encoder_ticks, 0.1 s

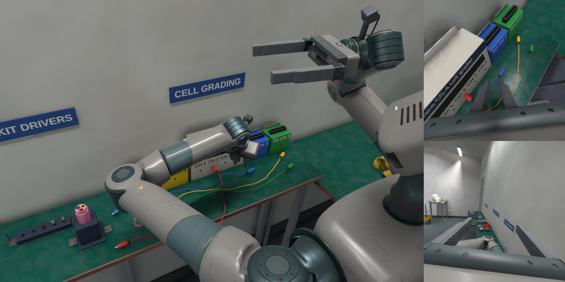R joints 94 17 -29 136 -109 75 53, 383 79 580, 33 94 -7, 94 -33 0, 128. L joints 79 24 -79 115 -116 78 42, 594 -38 90, 33 -36 -87, -74 -68 0, 29. Torso joints 678. Camera -83 455 820, 70 -38 -61, -46 -89 3
3113,2238,1715,3599,804,2904,2647,128,2950,2324,1147,3358,727,2934,2530,29,678

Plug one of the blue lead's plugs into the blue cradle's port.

3113,2238,1715,3599,804,2904,2647,128,2946,2318,1148,3328,780,2881,2380,29,678
